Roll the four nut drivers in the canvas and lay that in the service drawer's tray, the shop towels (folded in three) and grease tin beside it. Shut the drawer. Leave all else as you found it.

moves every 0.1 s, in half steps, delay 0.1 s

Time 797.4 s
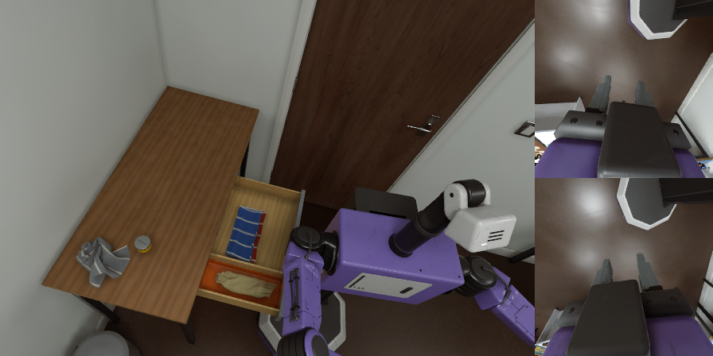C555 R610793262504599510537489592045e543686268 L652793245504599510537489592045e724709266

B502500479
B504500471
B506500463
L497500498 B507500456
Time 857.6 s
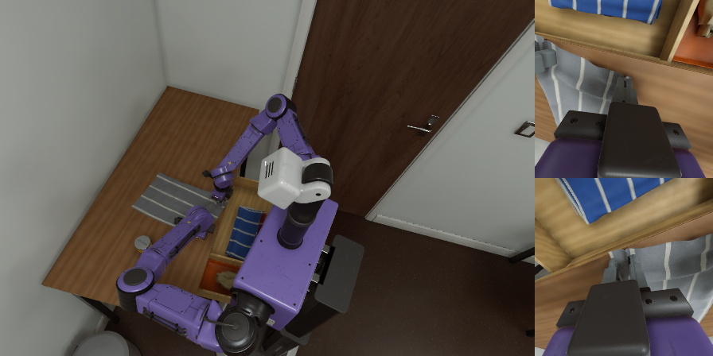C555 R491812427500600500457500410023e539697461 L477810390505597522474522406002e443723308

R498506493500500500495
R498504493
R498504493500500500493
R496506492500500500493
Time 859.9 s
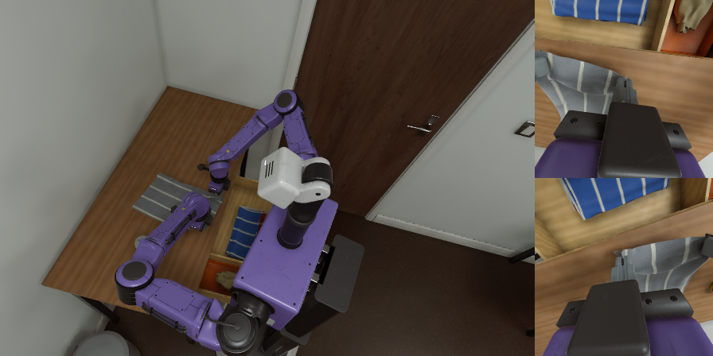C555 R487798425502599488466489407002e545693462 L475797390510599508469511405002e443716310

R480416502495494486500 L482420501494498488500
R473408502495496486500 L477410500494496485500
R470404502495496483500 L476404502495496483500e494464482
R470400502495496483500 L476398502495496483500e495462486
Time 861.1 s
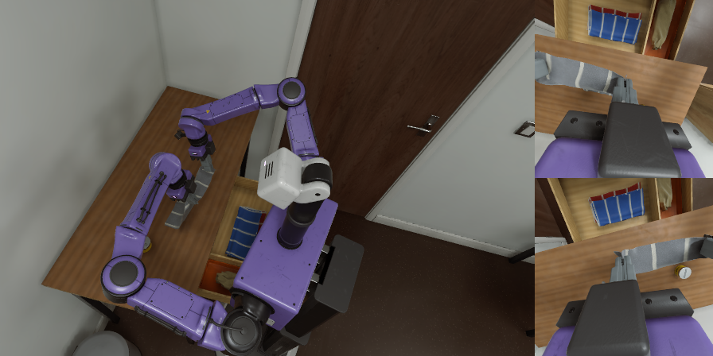C555 R478747426526595481471489405002e543673453 L468746390533594502478510403002e442694305

R497410500497496490500 L503410500496498492500e512464504
R500416500499496492500 L500416500498498493500
R500422500 L500422500499498494500
R500436500499498494500 L503436500498498496500
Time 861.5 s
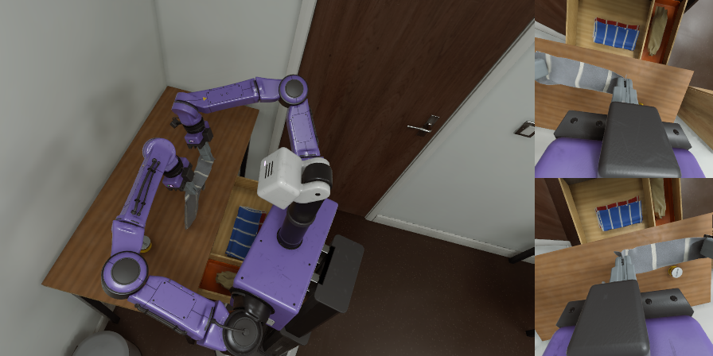C555 R478731426532593481473490404002e542667449 L468730390537593502480510402002e444687305

R500448500498498496500 L503448500498498496500
R500464500 L502464501
R500478500 L500478500
R499490502 L498490499
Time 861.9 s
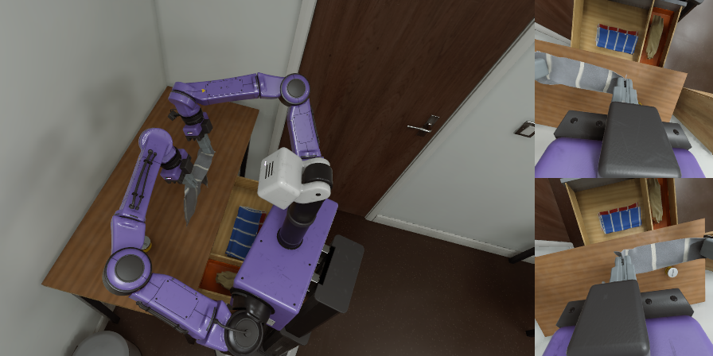C555 R478722426534592481473489404002e542663446 L469721390539592502482509402002e446682306

R500496500 L498496499
hold
L500500500
hold
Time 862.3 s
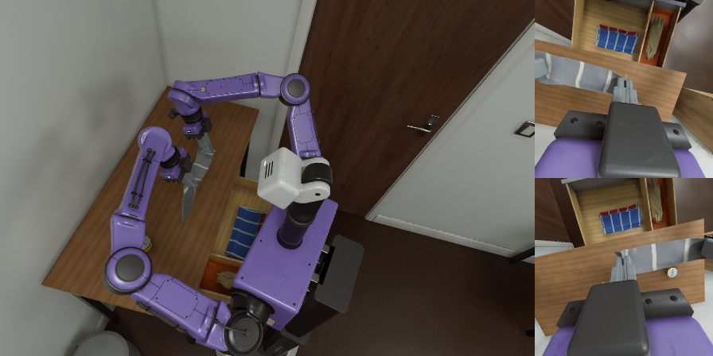C555 R478721426534592481473489404002e542662445 L469720390539592501482509402002e446681306

hold
hold
hold
hold
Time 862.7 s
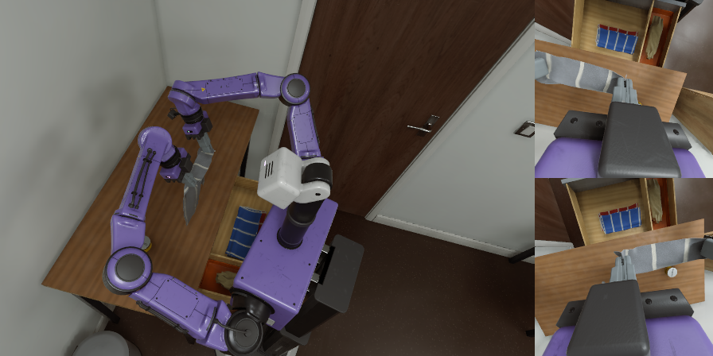C555 R478721426534592481473489404002e542662445 L469720390539592501482509402002e446681306

hold
hold
hold
hold
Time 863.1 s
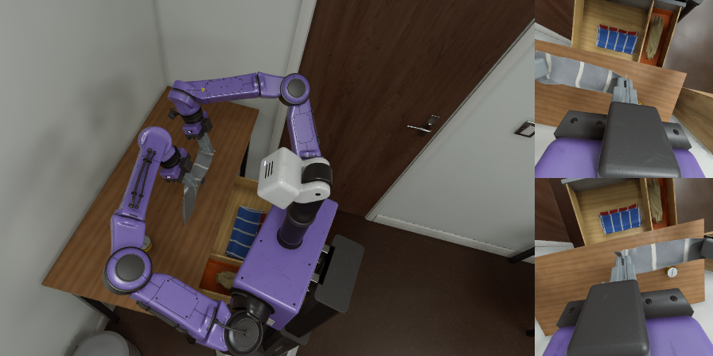C555 R478721426534592481473489404002e542662445 L469720390539592501482509402002e446681306

hold
hold
R503500500 L504500498
R508500499 L510500497
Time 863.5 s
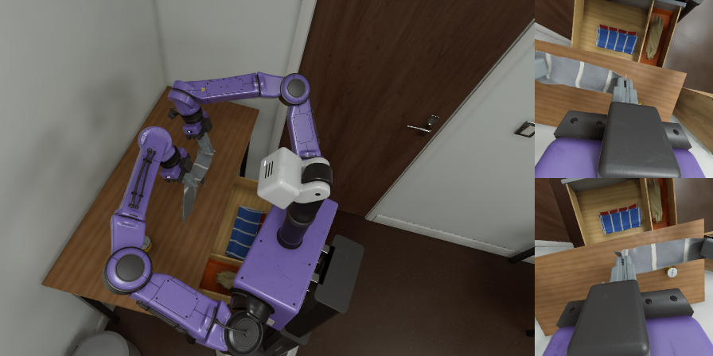C555 R478721426534592481473489404002e542662445 L469720390539592501482509402002e446681306

R517500498 L518500496
R527500495500498500500 L525500497
R535500494 L537500496
R543500493 L545500495e498500496
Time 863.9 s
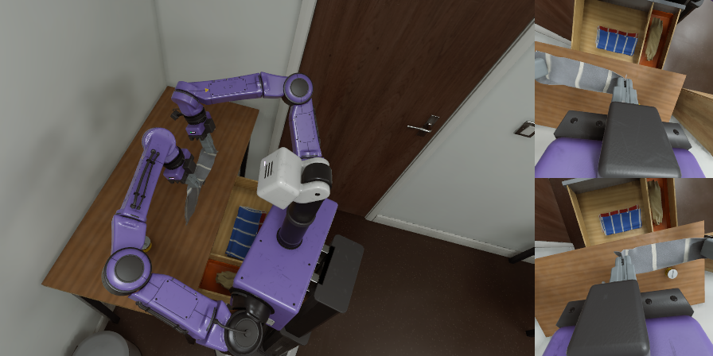C555 R481721426534592481474489404002e545662446 L472721389539592501482509402002e446680305

R546500493501500498500 L549502493
R549502493 L552504492
R546504493 L549506493500500500500
R541506494 L542508495
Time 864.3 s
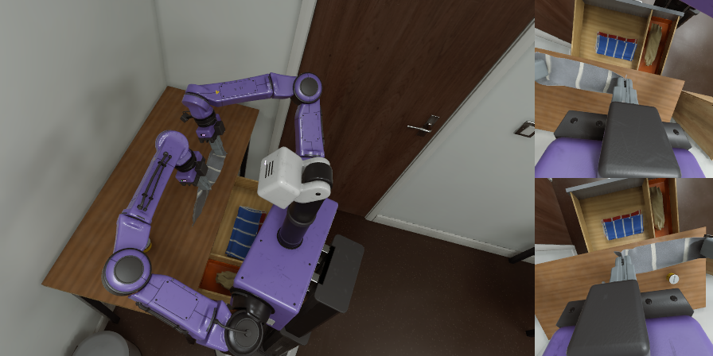C555 R489721424534592481474490404002e552663449 L481721388539592501482509402002e446680305

R532506495 L534508496
R525508497 L525510497
R516516500 L517518498
R510526500 L511526499
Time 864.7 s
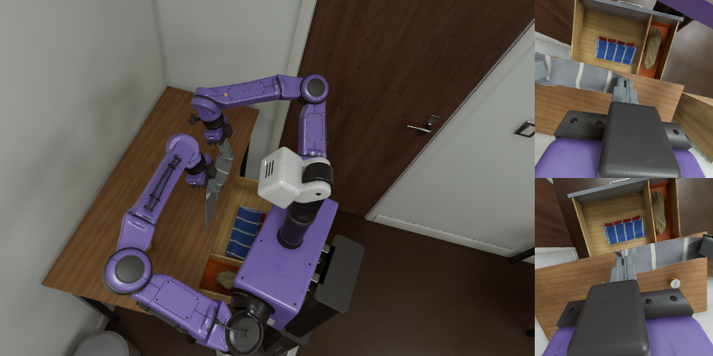C555 R495723424534592481474490404002e558665450 L487723388539592502482510402002e447679305

R507538501 L507538501
R504546501 L504546501e490526503
R502552501 L502554501502500501500e489532504
R496556502 L495556503e489532501
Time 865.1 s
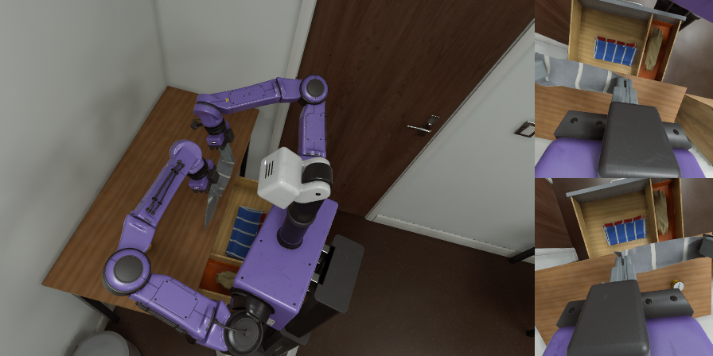C555 R496730424535592481474490404002e559667452 L488730388539592501481509402002e446682306

R478560506500500503500 L478560506500498503500e490532503
R460562509502500504500 L460562509500498503500
R440566514 L439566513502500504500
R425570518501500506500 L425570518502500504500
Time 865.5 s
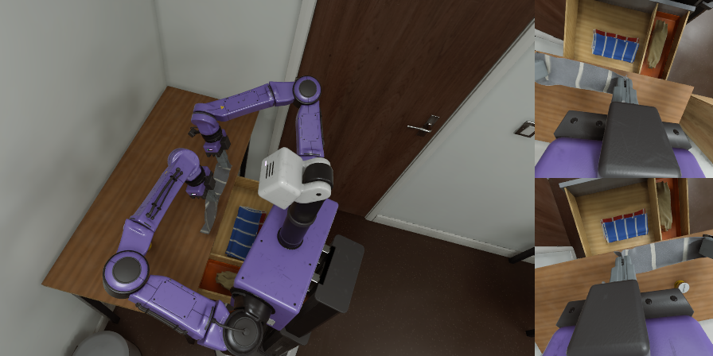C555 R492741425534592482474490404002e554670454 L484741389538593502482510402002e444688306

R416574520502500507500 L414574519502500507500
R410574521503500510500 L411574519501498508500e494546511
R413574521503500510500 L414574519501500508500
R417572519501500511500 L420572518501500508500
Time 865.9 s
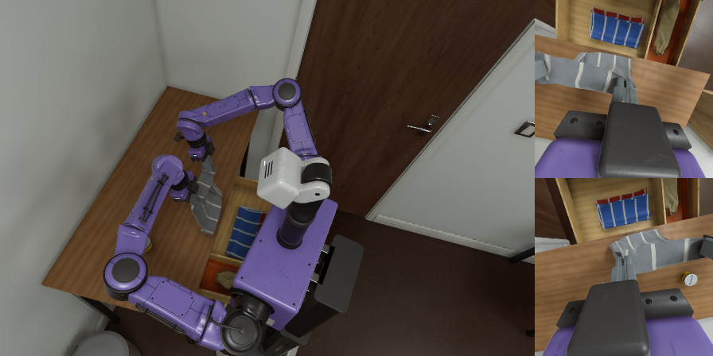C555 R477754429531593483474491404002e540674453 L469754392535594503481510402002e442696307

R421574517503500512500 L421574517503500510500
R424574516502500514500 L424574516503498512500
R424576516503500515500 L424574516505498514500
R422576518504500518500 L422574518505500517500e505542517
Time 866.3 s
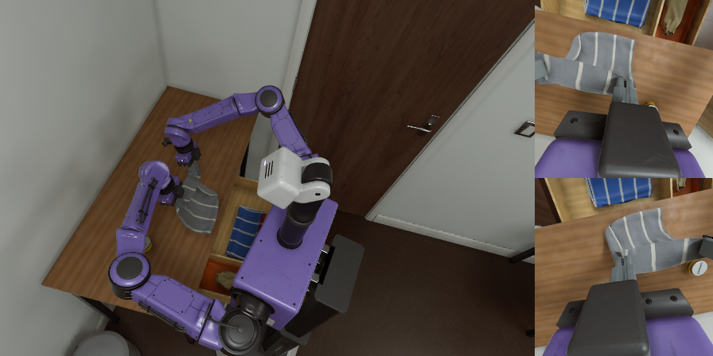C555 R463768432525595483475490404002e527681451 L454768396529596503481509402002e443703310

R422574518505500519500 L425574518505500519500
R424572516505500519500 L425572518505500519500
R428566517505500519500 L429566516505498519500
R432562515505500519500 L434562517505500519500
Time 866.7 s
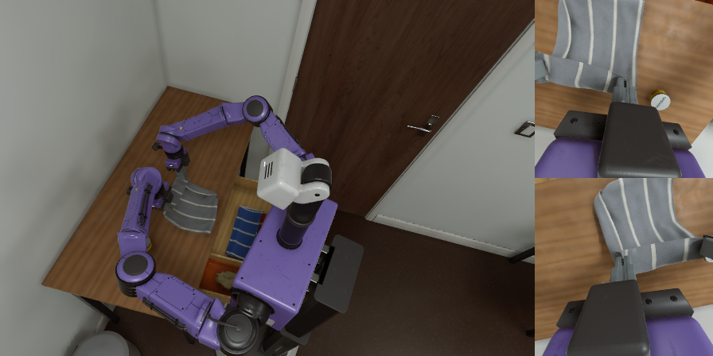C555 R449781435516598486476490403002e518691448 L441781399520598506480510403002e444711314

R438556515505500519500 L438556515505500519500
R442552513505500519500 L443550514505500519500
R445548512504500521500 L445546512504498518500
R447544512504500521500 L447544512505500519500
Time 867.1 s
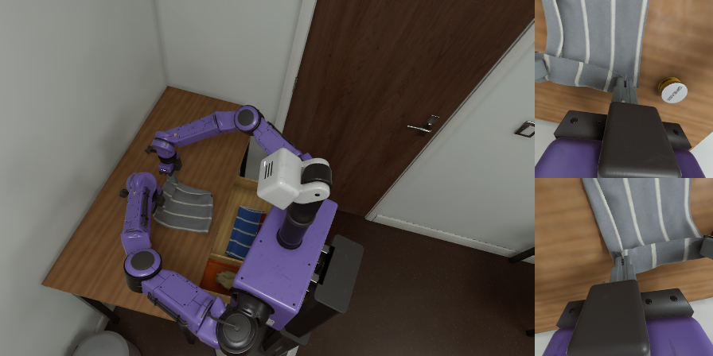C555 R438792437505599489477490403002e512699445 L430792401509599508478510403002e447716318

R449540513505500519500 L450540512505500519500e515528520
R453538511504500518500 L455538513505500519500
R457532510504498518500 L461532510505498517500
R464526507503498515500 L465526508503500515500
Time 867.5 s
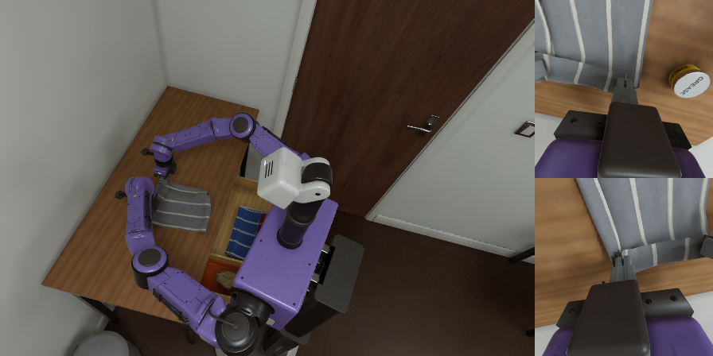C555 R429799439494599491478490403002e508706443 L421799403498599511477510403002e450721321

R472518506505500514500 L474518507503500512500
R479514504504500511500 L481512505504500511500
R486508505501500508500 L488508503
R492504501501500506500 L492504501502500504500
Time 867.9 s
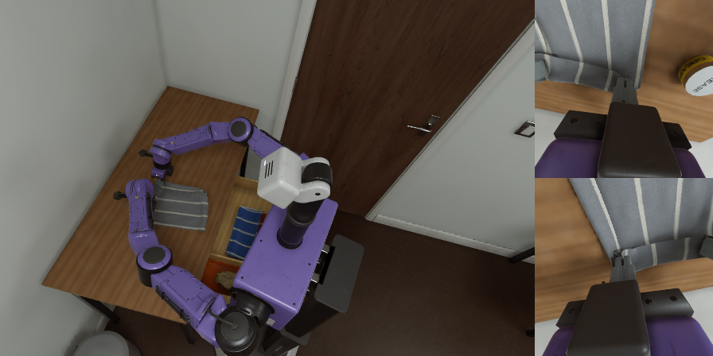C555 R424803440486599493479490403002e507710441 L416803404490599513477510403002e452723323

R496502502 L494502501500500503500
hold
hold
hold
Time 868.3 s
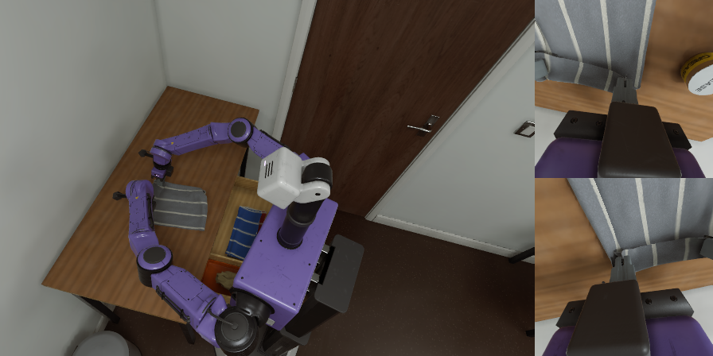C555 R424803441484599493479490403002e507711441 L415803405489598513476510403002e452723323

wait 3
R500498500500500500510 L500500500500500500510
R500498500500500500506 L500500500500500500506
R500500500500500500504 L500500500500500500504
R500500500 L501500498
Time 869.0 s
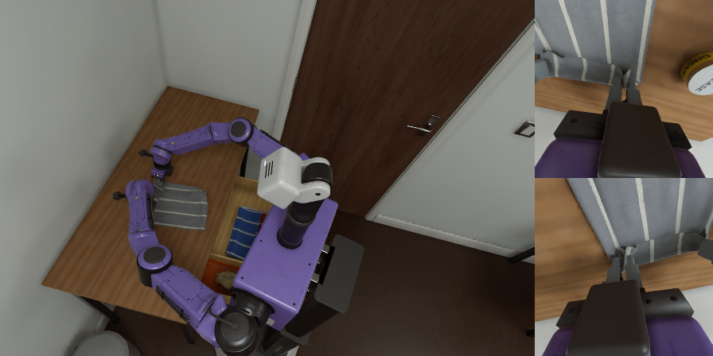C555 R424803441484599493479490403006e507711441 L415803404489598513476510403010e452723323

R499500502500500500508 L500500497500500500512
R499498502
R498498503500500500508 L497498498500500500507
R498496503 L498498496
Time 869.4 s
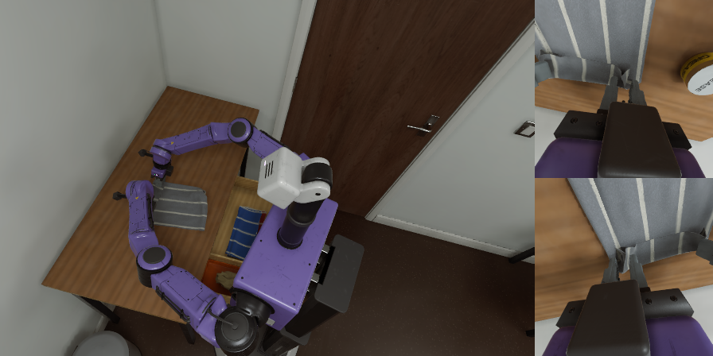C555 R423803441484599493479490403023e507711441 L415803404489598513476510403023e452723323

R499494504500500500507 L497496495500500500507
R499490504 L497490495
R498482506502500501506 L497482495498500499506
R498474506 L497474495497500500500
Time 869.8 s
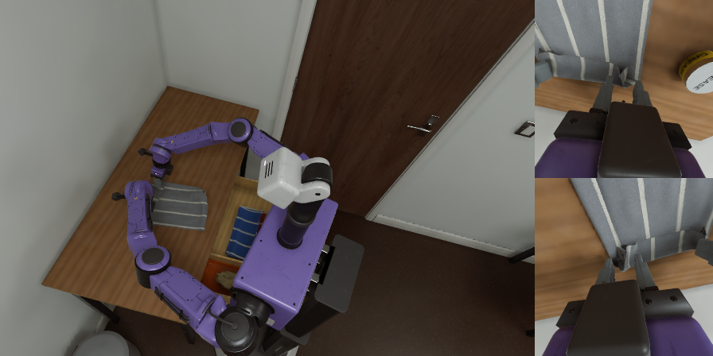C555 R423802442484599493479490403038e507711441 L414803403489598513476510403037e451722322

R499472507503500500500 L497472495497498500503
R501472508 L497472495
R502476507 L499476492497498500500
R505478507501496498500 L500478490497494500500
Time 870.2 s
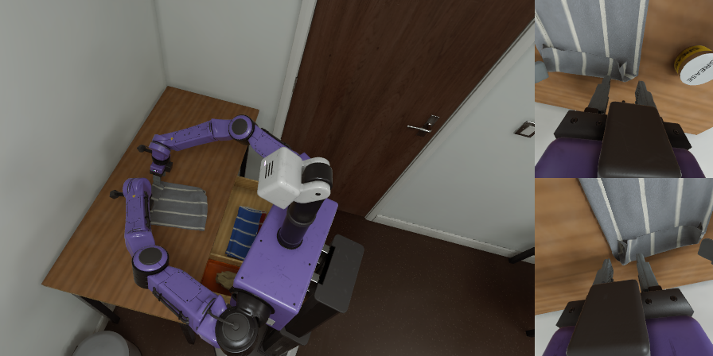C555 R423798443484599494479491403044e508708442 L414798403489599512477509403046e450719321

R508482506504490498503 L504482488497488498500
R511482509505482497500 L507482488497482498500
R515484507505478497500 L513484487498478496500e491488485
R518484509507472495500 L517484485498472496500e490490484
